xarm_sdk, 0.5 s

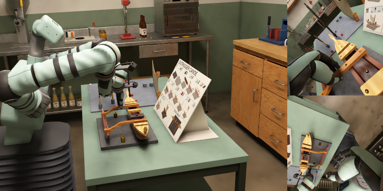R 404 -386 318, 31 93 -20, -42 -5 -90, 20, tips 13 23 105, 20 55 105, 5 56 105. L 467 4 94, 3 0 -100, 1 -100 0, 10, tips 12 -28 105, 20 -51 106, 5 -52 105. Base. Camera 329 -1427 626, 16 93 -32, 98 -19 -5
right.set_servo_cartesian([403.8, -385.7, 318.2, -102.4, 22.2, -23.5])
right.set_gripper_position(211)
right.move_thumb(12.6, 22.9, 104.7)
right.move_index(19.9, 55.2, 105.4)
right.move_middle(5.2, 55.8, 105.4)
left.set_servo_cartesian([467.2, 3.6, 93.7, -179.9, -1.7, 0.7])
left.set_gripper_position(108)
left.move_thumb(12.2, -28.5, 104.6)
left.move_index(19.8, -51.0, 105.6)
left.move_middle(5.2, -51.7, 105.5)
base.move(0.0, 0.0, 0.0)

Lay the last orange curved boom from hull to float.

right.set_servo_cartesian([403.6, -385.7, 318.2, -102.5, 22.2, -23.5])
right.set_gripper_position(212)
right.move_thumb(12.7, 22.9, 104.8)
right.move_middle(5.2, 56.0, 105.5)
left.set_servo_cartesian([467.1, 3.4, 90.6, -179.9, -1.7, 0.7])
left.set_gripper_position(159)
left.move_thumb(12.0, -25.5, 105.0)
left.move_index(20.0, -53.6, 105.8)
left.move_middle(5.2, -53.1, 105.7)
